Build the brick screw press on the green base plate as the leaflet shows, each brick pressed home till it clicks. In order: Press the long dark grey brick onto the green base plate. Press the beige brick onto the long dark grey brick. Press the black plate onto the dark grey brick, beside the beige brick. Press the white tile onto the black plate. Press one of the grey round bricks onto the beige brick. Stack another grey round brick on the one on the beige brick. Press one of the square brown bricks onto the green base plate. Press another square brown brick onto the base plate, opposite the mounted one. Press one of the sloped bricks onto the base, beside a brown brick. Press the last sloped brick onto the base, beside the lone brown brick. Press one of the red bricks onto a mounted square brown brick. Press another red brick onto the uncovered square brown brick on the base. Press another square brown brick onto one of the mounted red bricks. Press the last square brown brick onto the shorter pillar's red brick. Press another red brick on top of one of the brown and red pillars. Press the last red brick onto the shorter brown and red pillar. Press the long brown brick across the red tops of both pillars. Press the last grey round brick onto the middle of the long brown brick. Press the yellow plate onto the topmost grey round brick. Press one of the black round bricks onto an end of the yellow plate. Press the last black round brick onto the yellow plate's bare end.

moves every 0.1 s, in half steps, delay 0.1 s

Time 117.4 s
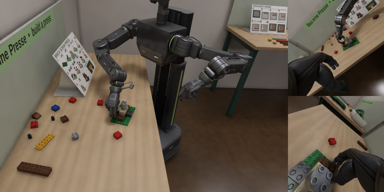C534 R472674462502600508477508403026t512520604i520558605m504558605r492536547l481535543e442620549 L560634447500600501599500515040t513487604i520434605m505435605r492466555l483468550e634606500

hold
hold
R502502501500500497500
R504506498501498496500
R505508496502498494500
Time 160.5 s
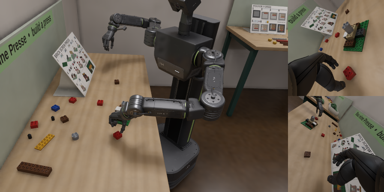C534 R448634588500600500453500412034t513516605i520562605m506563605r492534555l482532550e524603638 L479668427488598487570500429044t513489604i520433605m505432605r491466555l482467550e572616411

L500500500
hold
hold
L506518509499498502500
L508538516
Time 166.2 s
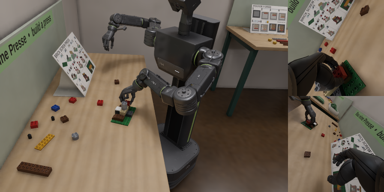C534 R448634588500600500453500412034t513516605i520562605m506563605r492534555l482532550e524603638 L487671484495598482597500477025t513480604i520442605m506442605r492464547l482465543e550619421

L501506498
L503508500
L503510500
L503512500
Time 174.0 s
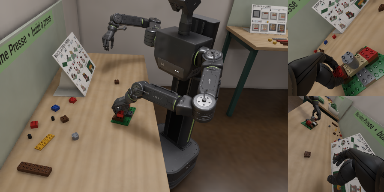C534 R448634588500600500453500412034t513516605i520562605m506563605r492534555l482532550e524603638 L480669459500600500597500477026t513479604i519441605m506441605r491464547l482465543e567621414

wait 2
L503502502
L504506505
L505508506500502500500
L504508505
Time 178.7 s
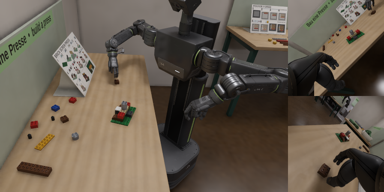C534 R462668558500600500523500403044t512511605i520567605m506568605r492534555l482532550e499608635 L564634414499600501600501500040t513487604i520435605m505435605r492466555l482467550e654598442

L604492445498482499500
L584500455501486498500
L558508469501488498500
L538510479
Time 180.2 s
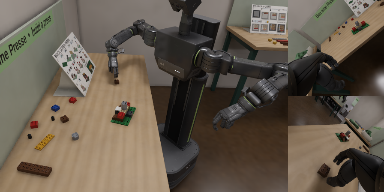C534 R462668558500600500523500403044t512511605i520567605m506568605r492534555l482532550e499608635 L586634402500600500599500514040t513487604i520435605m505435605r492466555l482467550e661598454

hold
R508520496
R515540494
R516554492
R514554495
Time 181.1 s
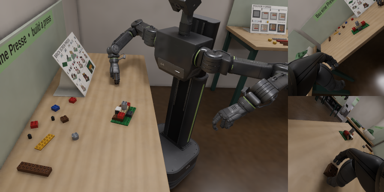C534 R464678556500600500523500403044t512511605i520567605m506568605r492534555l482532550e496608634 L586634402500600500599500514040t513487604i520435605m505435605r492466555l482467550e661598454

hold
hold
Rt500504500i500497500m500497500
Rt500506500i500495500m500495500
Rt500506500i500495500m500495500
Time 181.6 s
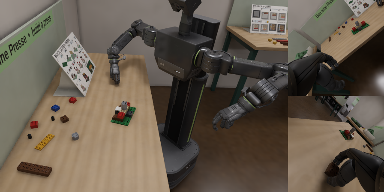C534 R464679556500600500523500403040t513513605i520566605m506566605r492534555l482532550e496608634 L586634402500600500599500514040t513487604i520435605m505435605r492466555l482467550e661598454

Rt500505500i500495500m500495500
Rt500505500i500495500m500495500
Rt500504500i500495500m500495500
Rt500501500i500499500m500499500
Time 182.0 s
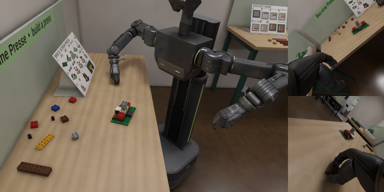C534 R464679556500600500523500403029t513518605i520560606m506560606r492534555l482532550e496608634 L586634402500600500599500514040t513487604i520435605m505435605r492466555l482467550e661598454

Rt501514497i499494499m499495498r500500499
Rt503527491i498488497m499489496r500500497l500500498
Rt504535485i498483494m499484493
Ri498482494l501500498
R500492500i498480494m500482493r500500498l501501498
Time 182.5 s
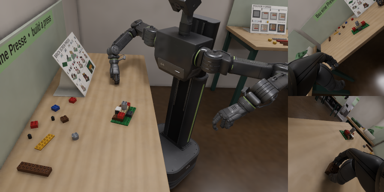C534 R464679557500600500523500403026t513521604i520559606m505559605r492534553l482533548e496608634 L586634402500600500599500514040t513487604i520435605m505435605r492466555l482467550e661598454

R501484498r500500498
R503470482500494500500r500500498l500500498
R507458460500486500500
R513448430500476500500t503534485r500500498l500500498
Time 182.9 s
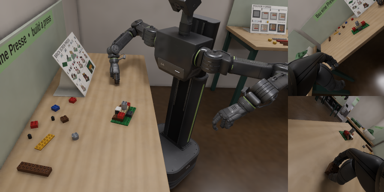C534 R464677556500600500523500403025t513521604i520559606m506559605r492534551l483533546e496608634 L586634402500600500599500514040t513487604i520435605m505435605r492466555l482467550e661598454

R516444405500466500500
R518444386500462500500
R520446377498458499500t504534485r499501498l500501499
R522450374498458499500
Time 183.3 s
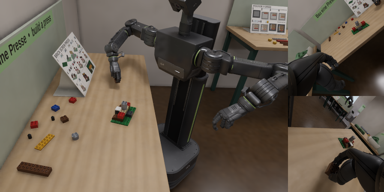C534 R467668542500600501539501408025t512521604i520559606m506559605r492534549l482533544e482607629 L586634402500600500599500514040t513487604i520435605m505435605r492466555l482467550e661598454

R522452374498458499500
R523456372497460500500
R523458372497460500500e391458356 Le499500502
R524460371497460500500
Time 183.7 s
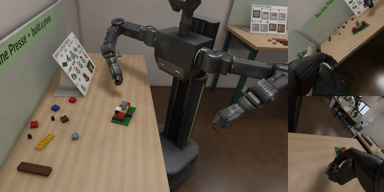C534 R470661522500600501560501420025t512521604i520558606m506559605r491534548l482534543e459602611 L586634402500600500599500514040t513487604i520435605m505435605r492466555l482467550e661598454

R524462371498458499500
R524466368498458499500
R524470368497458500500
R524474368497458500500e473480332
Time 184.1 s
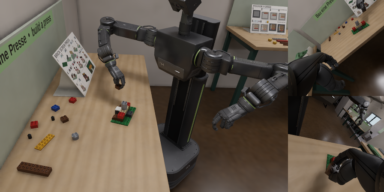C534 R474654500500600501577500436025t512521604i520558606m506559605r491534548l482534543e445596584 L586634401500600500599500514040t513487604i520435605m505435605r492466555l482467550e661598454

R524480368497460500500e489486332
R525488366497460500500e502498334
R524500368497460500500e514512341
R522522384497464500500e524524355
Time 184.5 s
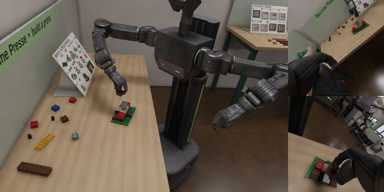C534 R478651478500600501590500456025t512521604i520558606m506559605r491534548l482534543e442593557 L586634401500600500599500514040t513487604i520435605m505435605r492466555l482467550e661598454

R516544405497468500500
R509560442
R503566472497490500500
R499558494t506534485r500501499l500501499
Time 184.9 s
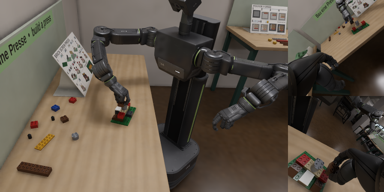C534 R481656461500600501596500474025t512521604i520558606m506559605r491534548l482534543e446598536 L586634401500600500599500514040t513487604i520435605m505435605r492466555l482467550e661598455

R499544502
R499524502
R499512502
hold
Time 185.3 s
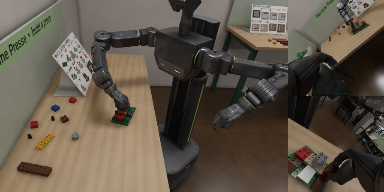C534 R481665460500600500597500475025t514521604i520559606m506558605r491535547l482535542e446603534 L586634401500600500599500514040t513487604i520435605m505435605r492466555l482467550e661598455

hold
hold
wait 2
R500498503t503534485r500501500
R502498504
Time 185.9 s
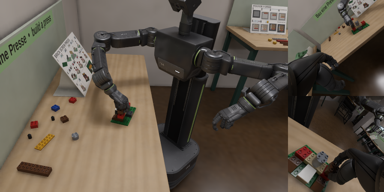C534 R481665460500600500597500475025t514521604i520559606m506558605r491535547l482535542e446603534 L586634401500600500599500514040t513487604i520435605m505435605r492466555l482467550e661598455

hold
hold
hold
R499502502501496498500
R496508502504494498500
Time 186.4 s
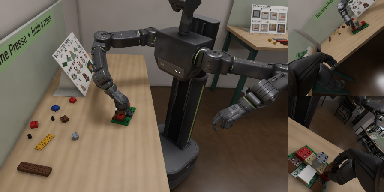C534 R481665460500600500597500475025t514521604i520559606m506558605r492536547l482535542e446603534 L586634401500600500599500514040t513487604i520435605m505435605r492466555l482467550e661598455

R499510502
R499508502 L500498503
R500506503
R500508503
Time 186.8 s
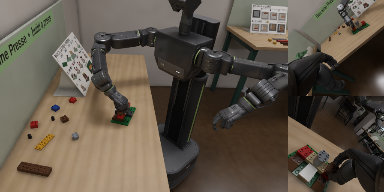C534 R481667460501600502597499477025t514521604i520559606m506558605r492536547l482535542e447604533 L586634401500600500599500514040t513487604i520435605m505435605r492466555l482467550e661598455

R500510503e502500494
R500512503
R500516503t502534485
R500520503
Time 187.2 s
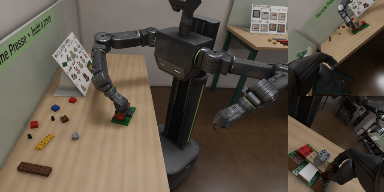C534 R481668460501600501597499477025t514520604i520559606m506558605r492536547l482535542e447604532 L586634402500600500599500514040t513487604i520435605m505435605r492466555l482467550e661598455

R500520503
hold
hold
R499506502t501527491i499486496m499488496
R499498504t500510498i500495499m499496499
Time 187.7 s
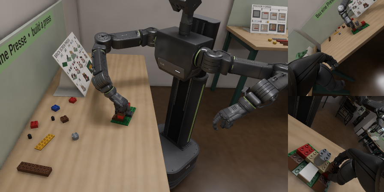C534 R481669460501600501597499477025t513520604i520558605m506558605r492536547l482535542e447605532 L586634402500600500599500514040t513487604i520435605m505435605r492466555l482467550e661598454

R499498504t500499500i500501500m500501500
R499498504t500499500i499501500
Rt500499500i499502500m501501500
R500498503t500498500i500502500m500502500
R500492503t500494500i500505500m500505500r500499501l500499501
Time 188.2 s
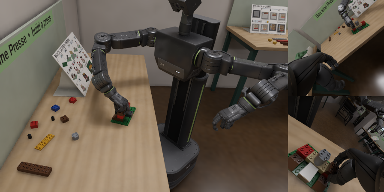C534 R481668460501600502597500477030t513517605i520560606m506560605r492536547l482535542e447605532 L586634401500600500599500514040t513487604i520435605m505435605r492466555l482467550e661598454

R499482502i500505500m499507500
R492468501500508500500t499497500i500503500m499504500r500498505l500499503
R482458501500520500500m500501500r500499504
R457456500498540499500m500499500l501499505e485470536
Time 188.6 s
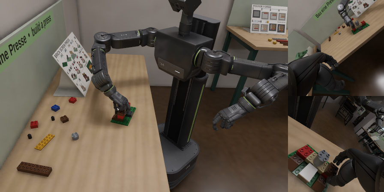C534 R480666460501600502597500476041t513512605i520565606m505566605r492535549l482534544e447604533 L586634401500600500599500514040t513487604i520435605m505435605r492466555l482467550e661598455

R433462500498560499500t500501500r500500502e484466548
R414472498500572500500l500500502
R406480499500578500500r500500502l500500502
R402486497499580502500
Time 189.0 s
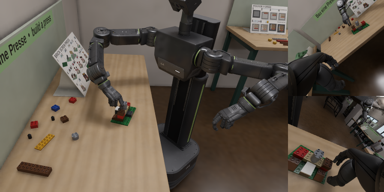C534 R471660460502600501587499450040t513513605i520565606m505565605r492534553l482533548e444599540 L586634402500600500599500514040t513487604i520435605m505435605r492466555l482467550e661598455

R401492498499582502500r500500502
R400494497499582502500e495472536
R400498497499582502500e498468526
R400500497499580502500r500500501e501464516
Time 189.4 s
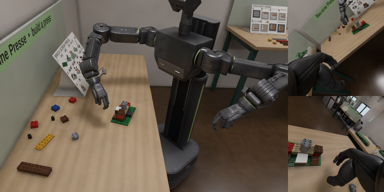C534 R455658459502600501555500417040t513513605i520565606m505565605r492534555l482533550e443595548 L586634401500600500599500514040t513487604i520435605m505435605r492466555l482467550e661598455

R400504497499580502500
R401506498499580502500
R401510498500582503500e507470488
R402512497500582503500e505488484
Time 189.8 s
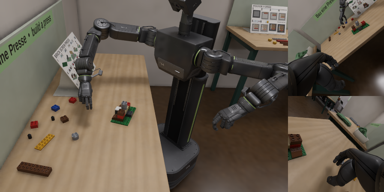C534 R439659458502600500513500401040t513513605i520565606m505565605r492534556l482533550e443590550 L586634401500600500599500514040t513487604i520435605m505435605r492466555l482467550e661598455

R402516497499582504500e502508481
R404520495499580504500e501522476
R405524496499580504500e502526467
R412528497500574503500e504530461
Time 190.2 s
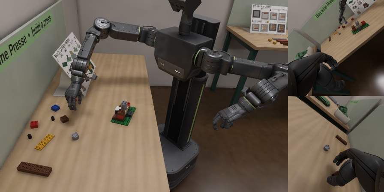C534 R423661457502600500467500406040t513513605i520565606m505565605r492534556l482533550e443590547 L586634401500600500599500514040t513487604i520435605m505435605r492466555l482467550e661598455

R427530498500566503500e505536464
R447526498500552503500
R466522499500536503500
R482514501500520503500
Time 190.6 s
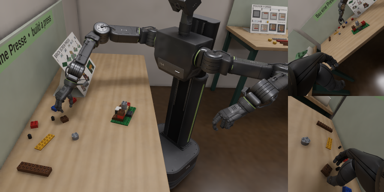C534 R410666457501600500434501425040t513513605i520565606m505565605r492534556l482533550e444595542 L586634401500600500599500514040t513487604i520435605m505435605r492466555l482467550e661598455

hold
hold
hold
hold
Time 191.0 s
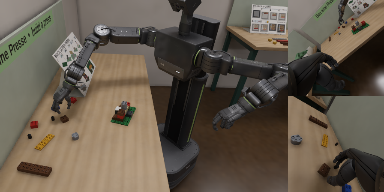C534 R407668456500600500428500431040t513513605i520565606m505565605r492534556l482533550e444596540 L586634401500600500599500514040t513487604i520435605m505435605r492466555l482467550e661598455

R500520493t500498500i500502500m500502500
R502540484
R502554481500502500500
R501554486
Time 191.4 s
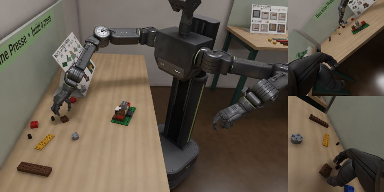C534 R407672455500600500427500431043t513512605i520567606m505567605r492534556l482533550e445598538 L586634402500600500599500514040t513487604i520435605m505435605r492466555l482467550e661598455

R500542493
R501530498
R502518501
hold
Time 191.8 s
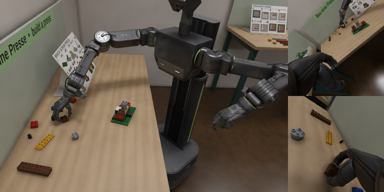C534 R408679453500600500427500432043t513511605i520567606m505567605r492534556l482533550e446603535 L586634401500600500599500514040t513487604i520435605m505435605r492466555l482467550e661598455

hold
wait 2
Rt500505500i500495500m500495500
hold
Rt500505500i500494500m500495500
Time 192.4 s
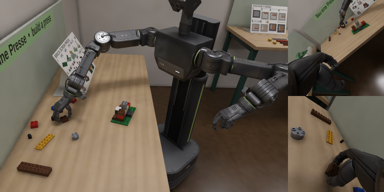C534 R408680453500600500427500432041t513512605i520566606m505566605r492534556l482533550e446604534 L586634401500600500599500514040t513487604i520435605m505435605r492466555l482467550e661598455

Rt500505500i500494500m500495500
Rt500505500i500494500m500495500
Rt500505499i500493499m500495500
Rt500506499i500495499m500498500
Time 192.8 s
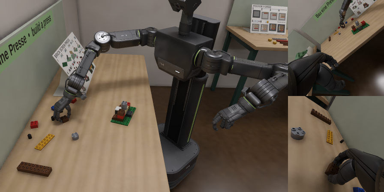C534 R408680453500600500427500432029t513518605i520559606m505560605r492534556l482533550e446604534 L586634401500600500599500514040t513487604i520435605m505435605r492466555l482467550e661598455

Rt502520494i499490497m499492497r500500498l500500498
Rt504532488i498485495m499487494
Rt504536485i497482494m499485493r500500497l501500498
R500494503i497481493m500484493l501501498
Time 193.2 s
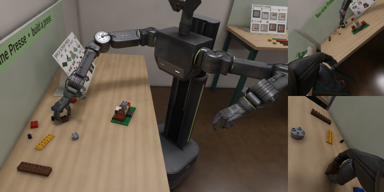C534 R407680453500600500427500432026t513519604i520558606m505558605r492534554l482533549e446604534 L586634401500600500599500514040t513487604i520435605m505435605r492466555l482467550e661598455

R500488503r500500498
R508474506500492500500r500500498l500500498
R524462511500478500500r500500498l500500498e490470527
R546450519500458500500e486458549 Le498504496
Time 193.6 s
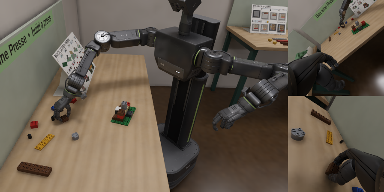C534 R408678453500600500427500431025t512520604i519558605m506558605r492534552l482534546e446603535 L586634401500600500599500514040t513487604i520435605m505435605r492466555l482467550e661598455

R570444530500440500500r500500498l500500498e483454570
R590442537500426500500e483462580
R602442541498420499500e486468582
R606444542500416497500r500501498l500501499
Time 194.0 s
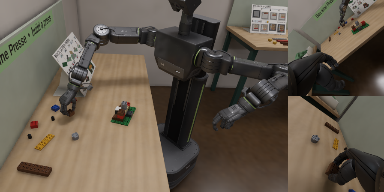C534 R417670457499600500450500413025t512520604i519557605m506558605r492534549l482534544e443596545 L586634401500600500599500514040t513487604i520435605m505435605r492466555l482467550e661598455

R608448543500416497500
R609452544500416497500
R611454546500416497500
R612458544501414498500t505535485r499501499
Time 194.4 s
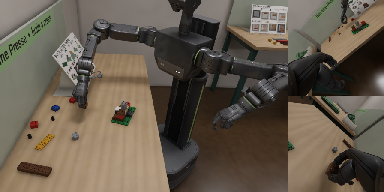C534 R434661463499600500494500400025t512520604i519557605m506558605r492535547l482535543e442593557 L586634401500600500599500514040t513487604i520435605m505435605r492466555l482467550e661599454

R612460544501414498500e500506527
R614464545501414498500e500506517
R614466545500414497500e500502510
R615472546501416496500
